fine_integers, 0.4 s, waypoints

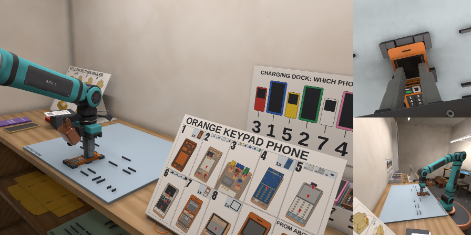R 503 91 40, 0 0 -100, -6 -100 0, 21. Base. Camera -113 -776 496, 77 57 -28, 61 -79 5
50266,9101,4015,-31379,912,42,2050,0,0,0

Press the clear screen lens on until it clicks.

50208,9130,3140,-31378,911,32,2050,6,-1,0
